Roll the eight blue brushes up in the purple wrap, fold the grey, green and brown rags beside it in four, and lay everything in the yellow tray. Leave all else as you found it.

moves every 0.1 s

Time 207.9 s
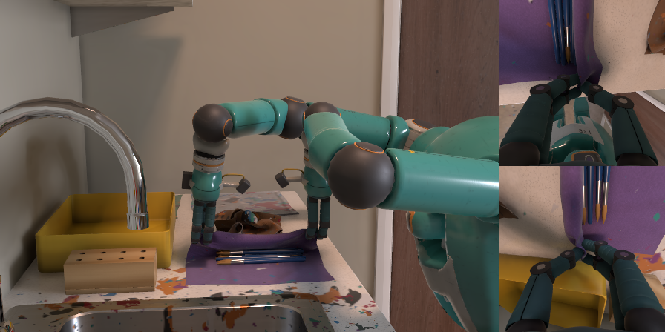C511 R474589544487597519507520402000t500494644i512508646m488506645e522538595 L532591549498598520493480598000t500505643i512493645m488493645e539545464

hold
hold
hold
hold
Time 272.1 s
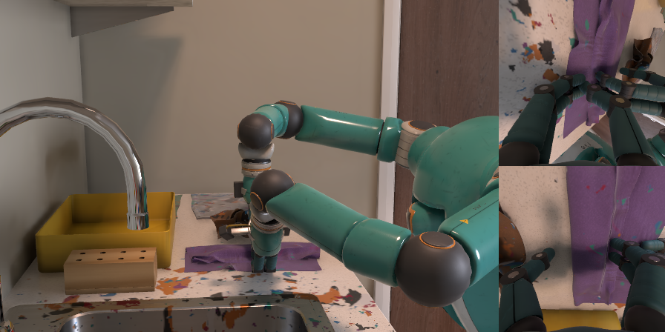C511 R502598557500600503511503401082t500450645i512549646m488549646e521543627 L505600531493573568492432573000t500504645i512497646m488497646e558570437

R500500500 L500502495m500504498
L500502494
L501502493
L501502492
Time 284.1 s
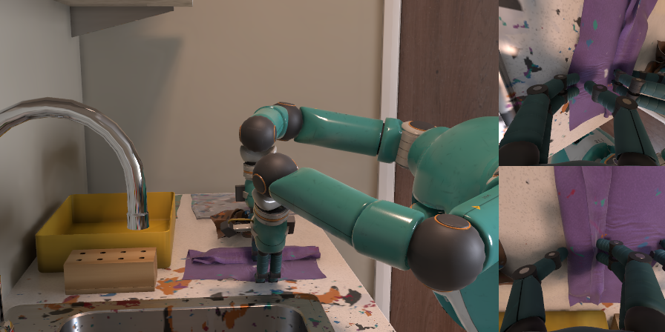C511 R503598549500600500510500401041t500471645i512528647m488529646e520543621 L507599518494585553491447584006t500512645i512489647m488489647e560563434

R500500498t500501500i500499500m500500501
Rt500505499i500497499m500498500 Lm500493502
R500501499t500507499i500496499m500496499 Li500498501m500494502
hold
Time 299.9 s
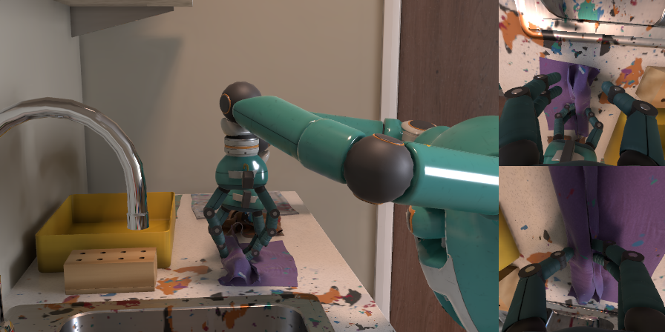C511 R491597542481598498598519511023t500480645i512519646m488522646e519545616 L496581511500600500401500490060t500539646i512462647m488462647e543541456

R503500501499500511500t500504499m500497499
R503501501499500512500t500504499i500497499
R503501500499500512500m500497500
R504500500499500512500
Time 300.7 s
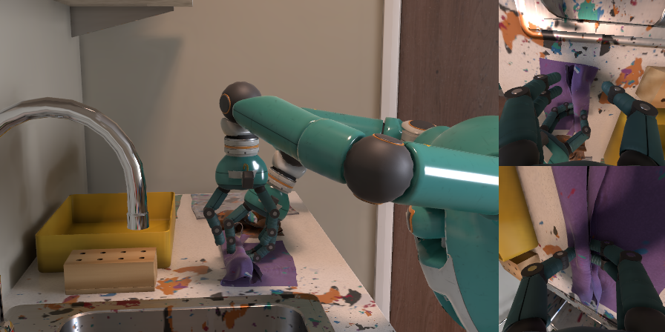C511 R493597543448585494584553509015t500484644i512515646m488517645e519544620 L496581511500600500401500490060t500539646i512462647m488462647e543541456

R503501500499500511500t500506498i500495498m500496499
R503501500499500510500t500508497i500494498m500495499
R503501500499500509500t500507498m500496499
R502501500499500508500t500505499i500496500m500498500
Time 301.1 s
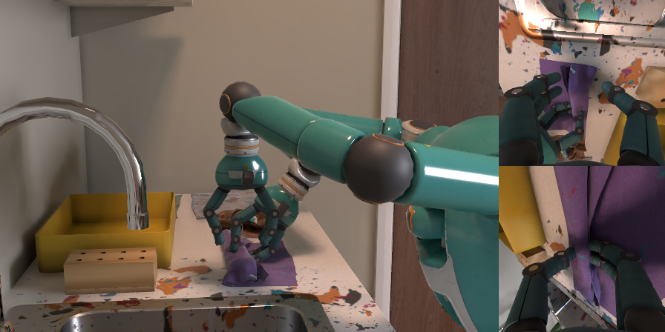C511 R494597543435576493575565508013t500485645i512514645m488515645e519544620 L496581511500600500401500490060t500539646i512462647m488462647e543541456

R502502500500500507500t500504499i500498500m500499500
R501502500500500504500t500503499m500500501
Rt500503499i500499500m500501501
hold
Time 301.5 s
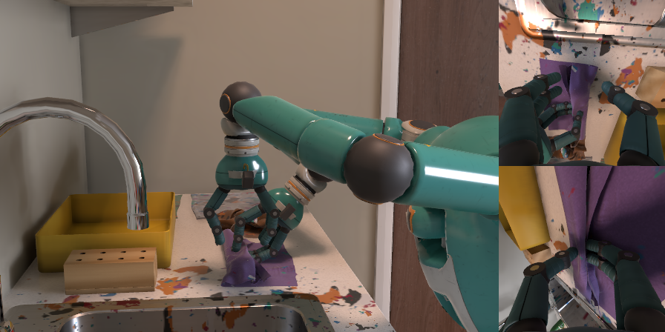C511 R495597543430571492571570508010t500486645i512513646m488513645e519544619 L496581511500600500401500490060t500539646i512462647m488462647e543541456

Rt500500501
Ri500501501m500503501
hold
Ri500500501m500502501
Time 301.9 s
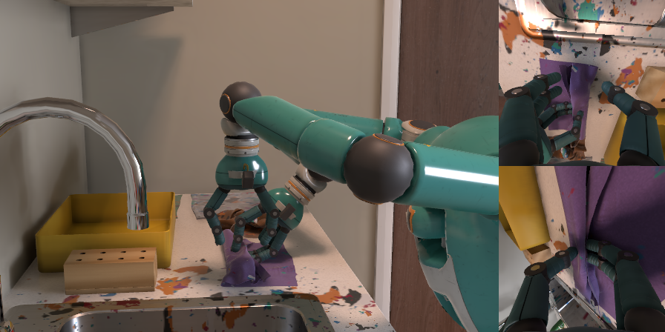C511 R495597543430571492571570508010t500485646i512513646m488513645e519544619 L496581511500600500401500490060t500539646i512462647m488462647e543541456

hold
hold
hold
R499499501 L500500500t500497500i500503500m500503500
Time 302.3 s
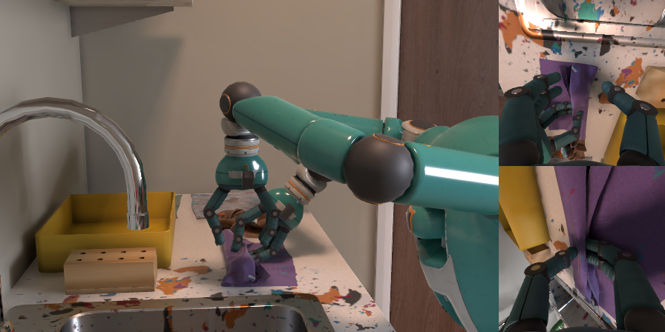C511 R495597543430571492571570508010t500485646i512512647m488513646e519544619 L496581511500600500401500490060t500539646i512462647m488462647e543541456

R499496501 L501500500t500495500i500505500m500505500
R501494500501500501500t500496500i500505500m500505501 L502500500t500495500i500505500m500505500
R504494500m500503501 L503500500t500495500i500505500m500505500
R508495501500500499500t500491500i500510500m500508500 L503500500t500498500i500502500m500502500
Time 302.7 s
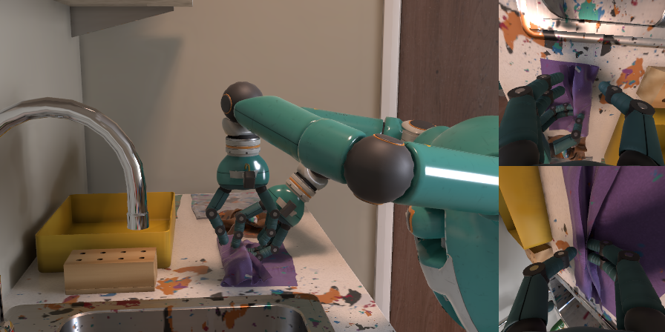C511 R495595543430571493570571508016t500483646i512516647m488517647e519543619 L497581511500600500401500490050t500534646i512467647m488467647e544541456

R511495502500500498500t500497500i500504500m500503500 L503500500t500495499i500504499m500505499
R514494503500500495500t500492500i500508500m500508500 L503500500t500498499i500502499m500502499
R514493504501501492500t500497500i500503500m500503500 L504500501t500495499i500504499m500504499
R509495505501500491500t500491500i500508500m500508500 L506502502t500501500i500501500m500500501
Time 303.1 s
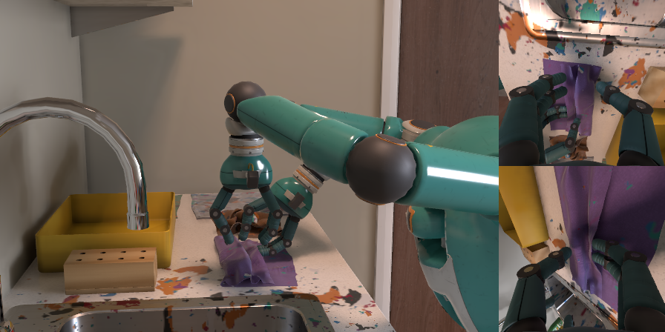C511 R501592544435576493575565508031t500475646i512524647m488524647e520541620 L499581511500600500401500490043t500530645i512470646m488470646e544541455

R505497506501500491500 L508503503t500501501m500500501
R504498508501500490500i500505500m500505500 L509504504
R504497510502500488500 L511505505
R505497512502500486500 L512506506
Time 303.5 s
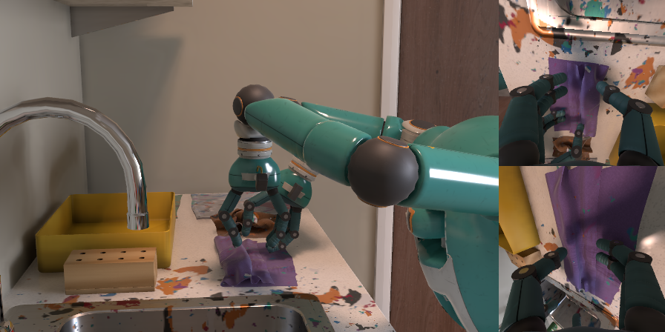C511 R503591548448585495584553510043t500469646i512529647m488529647e521540624 L503583513500600500401500490044t500531646i512470646m488470647e545541454

R505497512502500484500 L512506506
R505497513502500484500 L512506506
R506497513502501484500 L512507506
R506497513502501484500 L512507506500499499500
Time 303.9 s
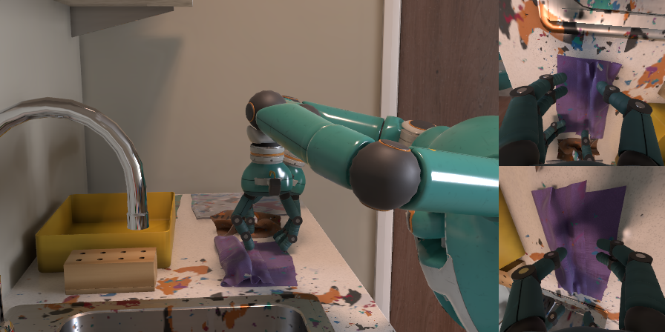C511 R507590553470595497595530510044t500469646i512530647m488530647e522540629 L508586516500600500401500490044t500531646i512470646m488470647e545542453

R505497512501500484500 L512506506
R505497511501500485500 L511506506
R504498510502500487500 L510506506
R504499508502500489500 L508505504
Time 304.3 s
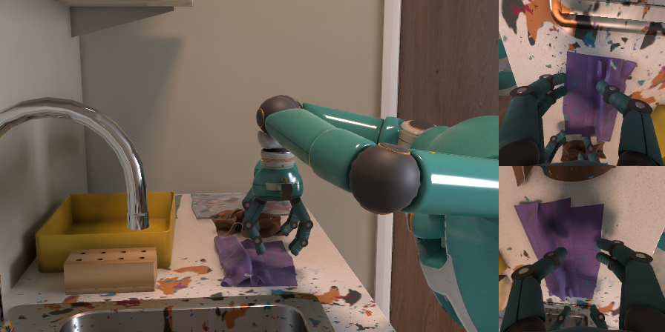C511 R509589559492600500599508511044t500469646i512530647m488530647e522541632 L513589518500600500401500489044t500531646i512470646m488470647e545544453

R503499506501500492500 L506503503
R502499504500500495500 L503501502
hold
R500500500500500500500
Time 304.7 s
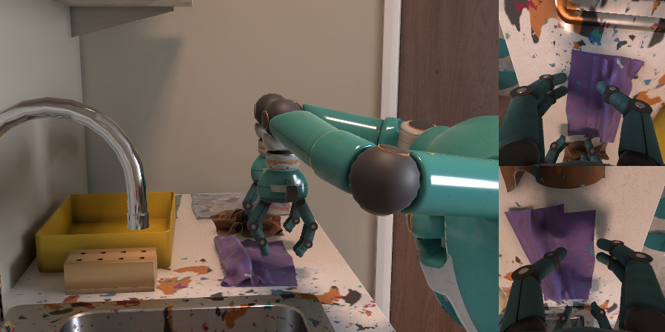C511 R511588560500600500599500511044t500469646i512530647m488530647e522542633 L515589519501600500401501489044t500531646i512470646m488470647e545544453

hold
R500501500 L500501500t500497500i500503501m500503500
R499504500 L500504500t500496499i500502500m500503499
R499508500 L500508501t500498500i500502500m500502500
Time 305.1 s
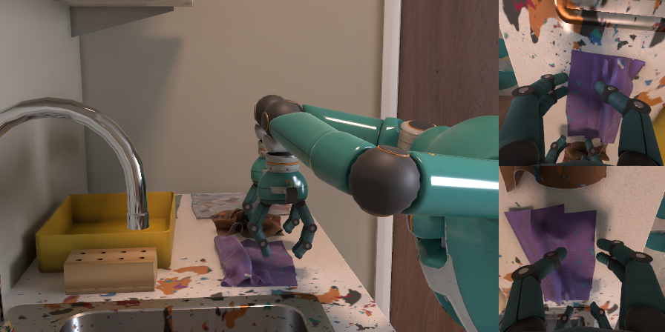C511 R510590560500600500599500511044t500469646i512530647m488530647e522543633 L515591519501600500401500489039t500528645i512472647m488473647e545544453

R499511500 L499511502m500501500
R499513500e500502501 L499513503
R499513500e500502501 L500513503
R499512500e499506500 L500513503
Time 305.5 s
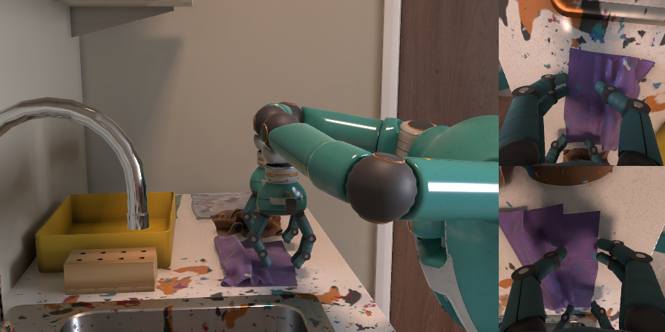C511 R510595560500600500599500511044t500469646i512530647m488530647e522544633 L514596521501600500401501489039t500528646i512472646m488473647e544547453

R499512500e499507501 L499512502
R499509500 L499509502
R499504500
hold
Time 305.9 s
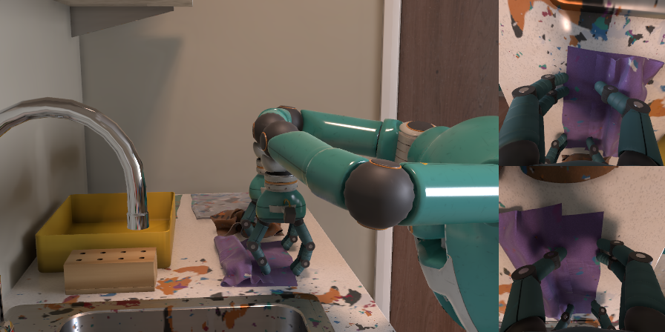C511 R509598560500600500599500511044t500469646i512530647m488530647e521546633 L514599521501600500401501489039t500528646i512472646m488473647e543549454

L500500500
hold
L500501500
R500502500 L500502500
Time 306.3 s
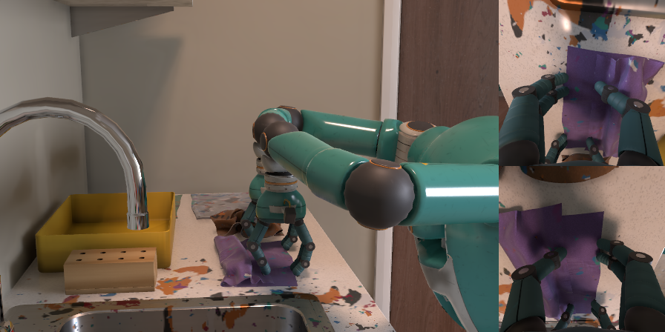C511 R509598560500600500599500511044t500469646i512530647m488530647e521546633 L514599521501600500401501489039t500528646i512472646m488473647e543549454

R500503500 L500503500
R500503500 L500503500
R500504500 L500503500
L500504500
hold
R500503500
Ri500501500 Lm500499500
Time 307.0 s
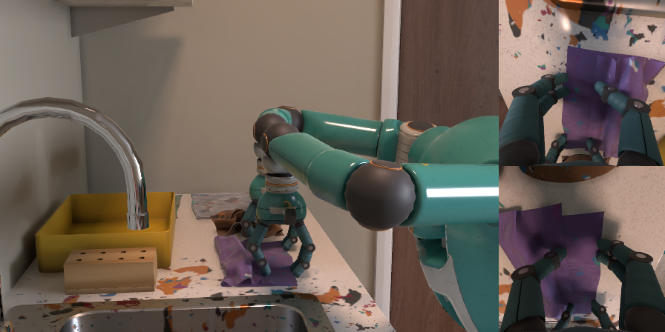C511 R510599560499600500599501511044t500469646i512530647m488530647e521547633 L514600521500600500401500489038t500528645i512472646m488473646e544549454

Rm500501500
hold
Rm500499500
R501503500t500505499i500496499m500496499 L501503500t500495499i500504500m500503500
R502503500t500511497i500492498m500492498 L502503500t500490498i500507499m500507499
R503503500t500514497i500490498m500490498 L502503500t500487496i500510498m500510498
Rt500511497i500491498m500491498 L502502499t500489497i500510498m500509498
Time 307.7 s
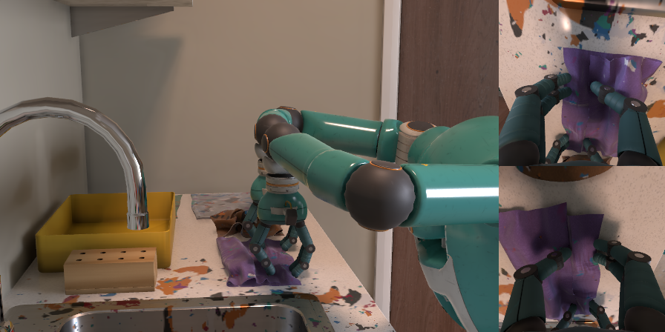C511 R510599560500600500599500511028t500478643i512523645m488523645e521547633 L515600522500600500401500489024t500519643i512478646m488479645e544550453

R502502501t500508498i500493499m500492499 L502502499t500492498i500508498m500508499
R502502501t500506499i500494499m500494499 L502502500t500494499i500506499m500506499
R502502501t500505500i500495500m500495500 L502502500t500496500m500504500
R502502500t500504500i500496500m500496500 L502502500t500499501
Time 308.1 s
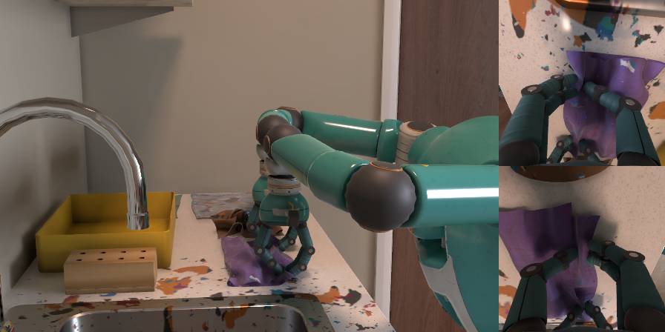C511 R511599560500600500599500511011t500487642i512515644m488515644e521547634 L516601521501600500401500489007t500511641i512487644m488487643e544550453

R502502500t500504500i500496500m500496500 L502502500i500501501m500500501
R503503500i500496500m500496500 L502503500m500500501
L502503500t500500501
R502503501t500502500i500498500m500498500 L502503500t500499501i500501501m500501501
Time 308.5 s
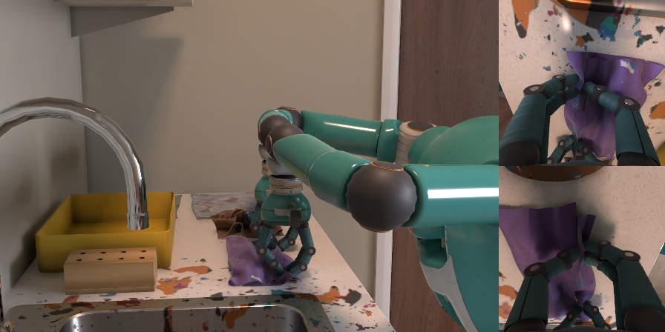C511 R512600560500600500599500511002t500491641i512510643m488510643e522547634 L516601521500600500401500489005t500510642i512489644m488489644e544550453

R502503501i500498501 L503503500t500495499i500504499m500503500
R502503501t500502500m500498500 Lt500495498i500504499m500504499
R503503501t500503500i500498500m500498500 L503503500t500495498i500504499m500504499
Rt500504499i500498500m500497500 L503503500t500495499
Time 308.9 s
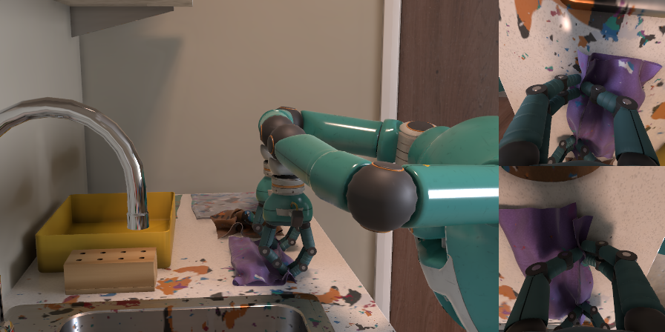C511 R513600561500600500599500511000t500493641i512507643m488507643e522547634 L517601522500600500401500489000t500507641i512492644m488492643e544550453

R502503501i500498500m500497500 Li500503499
R503503501t500504499i500497500 L502503500m500503500
R503503501 L503503501t500495498i500504499m500504499
R503503501m500498500 L503504501
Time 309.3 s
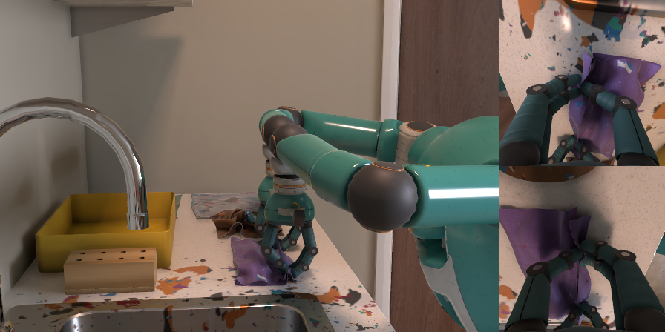C511 R514599561499600500599501511000t500493642i512506643m488506643e522547634 L518601522500600500401500489000t500507642i512492644m488492644e544550453

R503503500t500505499m500497500 L503503500m500504499
R502503500i500497499 L503503500
R502503501i500496499m500497499 Li500504499
Rt500506498m500496499 Lt500494498m500504499
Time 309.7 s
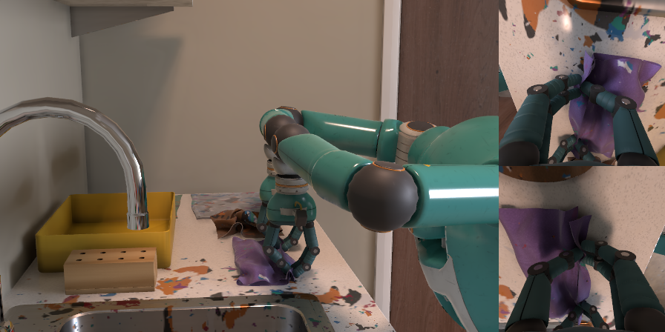C511 R515599561499600500599501511000t500494642i512507644m488506644e522547635 L519600522500600500401500489000t500507642i512492644m488493644e544550452

Ri500495499
Li500505499
R500503500 Lm500505499
hold
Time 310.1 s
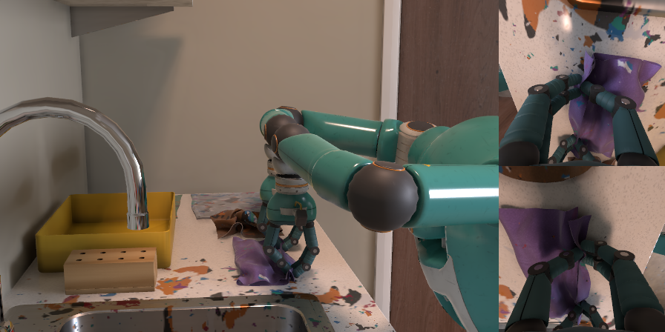C511 R515599561500600500599500511000t500493643i512506644m488506644e522547634 L519600522500600500401500489000t500507643i512492645m488493644e544550452

Rt500507497i500495498m500495498 Lt500493497i500505498
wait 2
R500499501 L500500500
R500495500 L500496500
R499491500 L499491500i500505498m500505498
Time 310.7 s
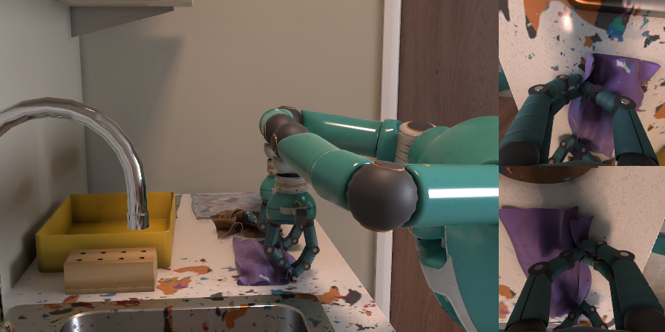C511 R515598561500600500599500511000t500494643i512507645m488506645e522546634 L519600522501600500401501489000t500507642i512493645m488493645e544549453

R498488500 L499488500
R498487500 L499487500
R498487500 L499487500
R498488500 L498487499
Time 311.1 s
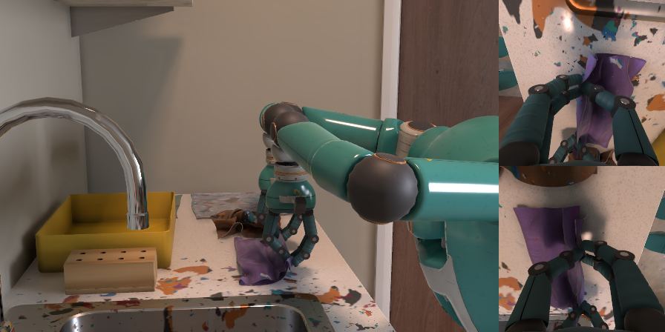C511 R514593561500600500599500511000t500494643i512507645m488506645e522544634 L518594522501600500401501489000t500506642i512493645m488493645e544546453

R498488500 L497488500
R497488499 L497488500
R497488499 L497488500
R497488500 L497488500
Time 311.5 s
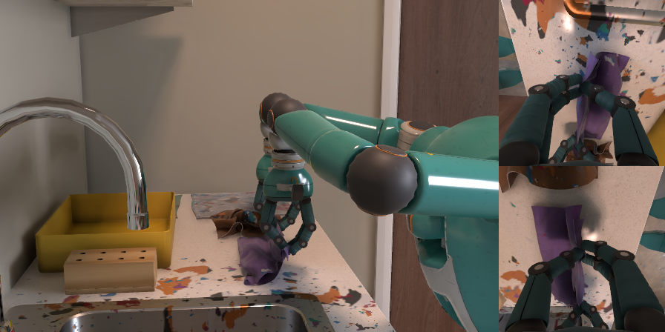C511 R513587561500600500599500511000t500494643i512507645m488506645e522542633 L517589522501600500401501489000t500506642i512493645m488493645e544544454

R497489500 L498489500
R497491500 L498491500
R498493499 L498493499
R499496499
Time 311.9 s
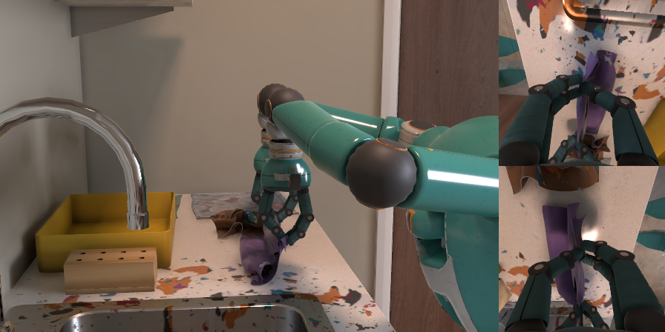C511 R512583561500600500599500511000t500494643i512507645m488506645e522540633 L516584522501600500401501489000t500506642i512493645m488493645e544542455

R500499500 L499499500
hold
hold
hold
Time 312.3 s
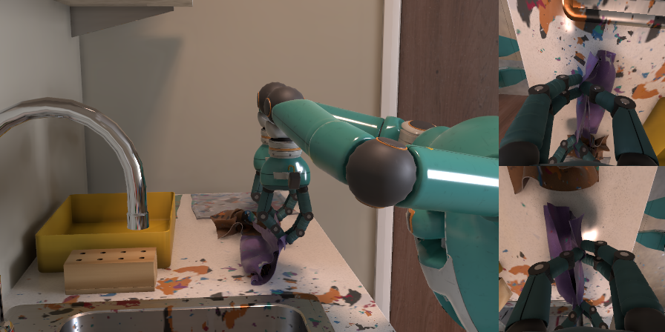C511 R512583561500600500599500511000t500494643i512507645m488506645e523540632 L516584521501600500401501489000t500506642i512493645m488493645e544542455

hold
hold
hold
hold
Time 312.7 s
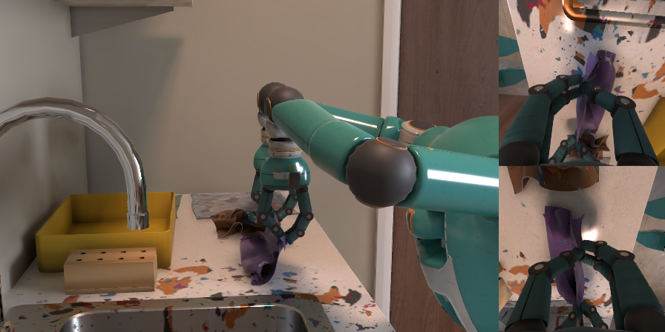C511 R512583561500600500599500511000t500494643i512507645m488506645e523540633 L516584522501600500401501489000t500506642i512493645m488493645e544542455

hold
hold
R503503500 L504503500
R506505501 L508506501
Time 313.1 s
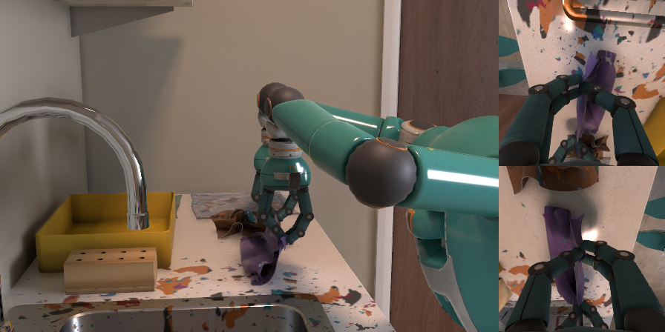C511 R513583561500600500599500511000t500494643i512507645m488506645e522540633 L517585522501600500401501489000t500506642i512493645m488493645e544542455

R509507501 L510508501
R510509501 L511509501
R510510501e501500504 L511510501
R509510501e501500503 L510510501
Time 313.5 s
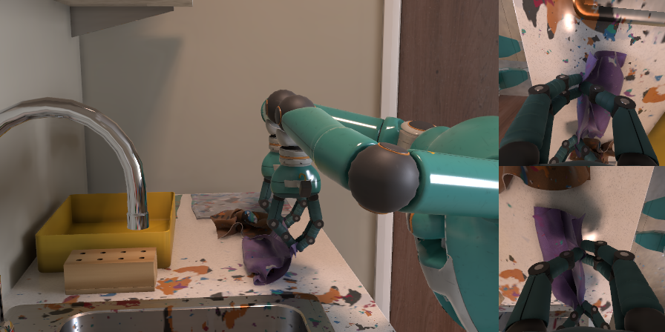C511 R516587561500600500599500511000t500494643i512507645m488506645e523541634 L521589522500600500401500489000t500506642i512493645m488493645e545544453

R508510501 L508510500
R506511501 L506511500
R505512501 L505513501
R505513500 L505513501
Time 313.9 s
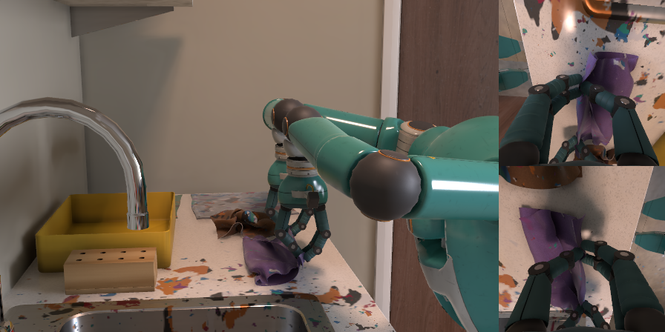C511 R519592561500600500599500511000t500494643i512507645m488506645e523543635 L524593522501600500401501489000t500506642i512493645m488493645e545546452

R505513500 L504512500
R504511500 L504511500
R503509500 L503510500
R502508501 L502508501
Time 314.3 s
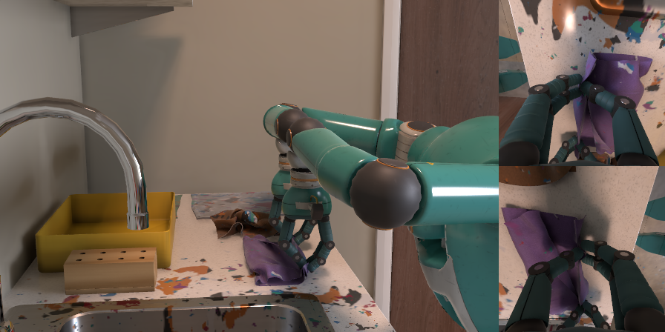C511 R521597561500600500599500511000t500494643i512507645m488506645e522545635 L526598522501600500401501489000t500506642i512493645m488493645e545549451

hold
R501501500 L501501500
hold
hold
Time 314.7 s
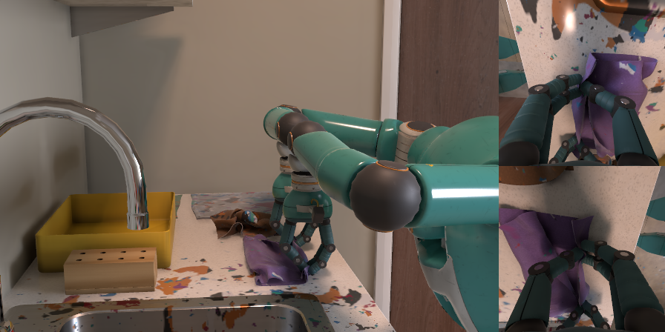C511 R521598562500600500599500511000t500494643i512507645m488506645e522546635 L526599523501600500401500489000t500506642i512493645m488493645e545549451

hold
hold
hold
hold
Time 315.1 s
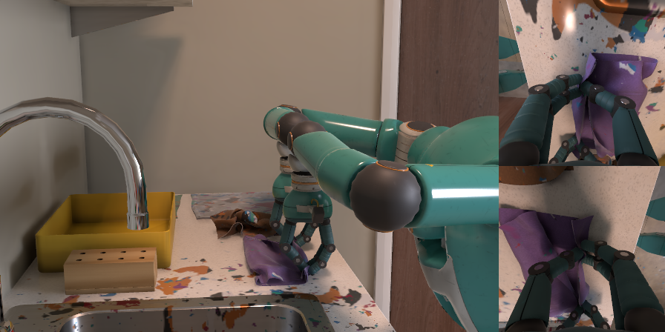C511 R521598562500600500599500511000t500494643i512507645m488506645e522546635 L526599523501600500401501489000t500506642i512493645m488493645e545549451

Rt500501499i500500499m500501499 Lt500499499i500500499m500500499
Rt500488502i500511502m500512502 Lt500512502i500489501m500488501
Rt500479503i500520502m500521502 Lt500521503i500481502m500480502
Rt500479503i500519502m500519502 Lt500520503i500482502m500481502
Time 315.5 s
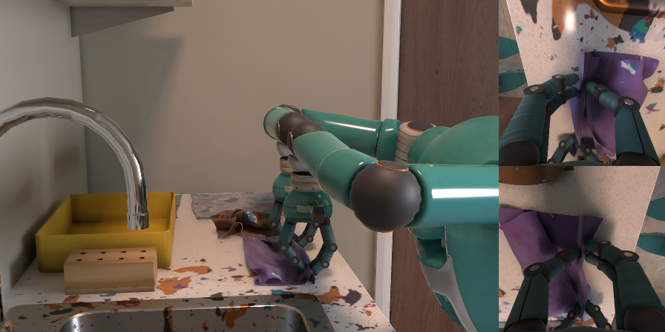C511 R521598562500600500599500511015t500483644i512516646m488516646e522546635 L526599523501600500401501489016t500517644i512484646m488484646e545549451

hold
Rt500495500
Rm500502500 Lt500502500
hold
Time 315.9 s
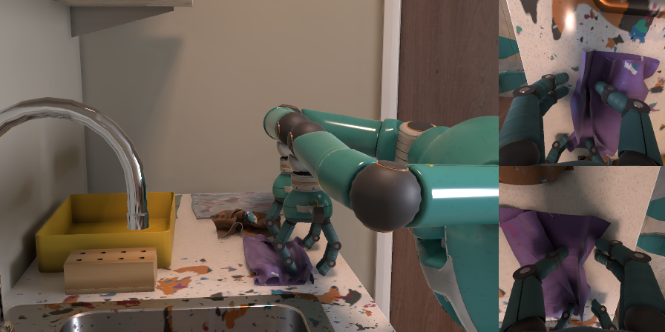C511 R521598562500600500599500511039t500471645i512528647m488528647e522546635 L526599523501600500401501489039t500529646i512473647m488472647e545549451

hold
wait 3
R500498500 L500498500
R500495500 L500495500
R499493500 L500493500
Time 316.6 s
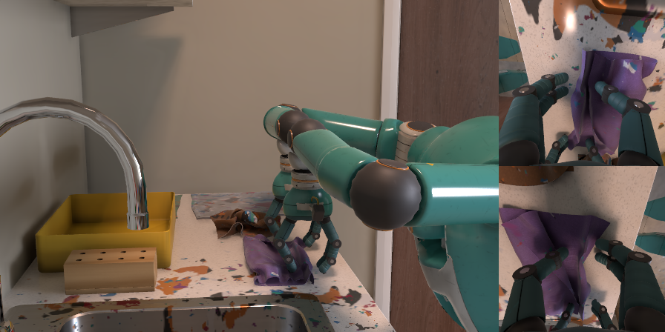C511 R521597562500600500599500511039t500471645i512528647m488528647e522545635 L526598523501600500401501489040t500529646i512472647m488472647e545549451

R499492500 L500492500
R499490500 L499490500
R499488500 L498488500
R498487500 L498486500
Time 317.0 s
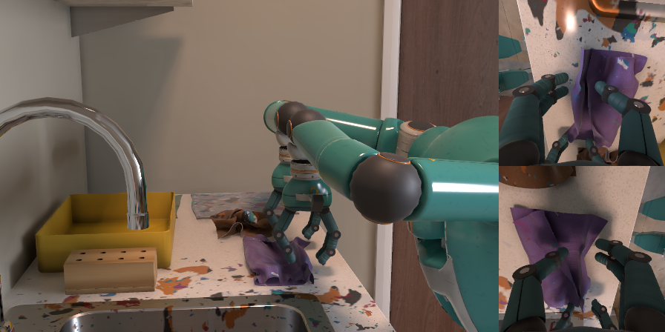C511 R521592562500600500599500511039t500471645i512528647m488528647e523543635 L526593523501600500401501489040t500529646i512472647m488472647e545546452

R498486500 L498486500
R498488499 L498488500
R498490499 L499490500
R499494500 L499494500
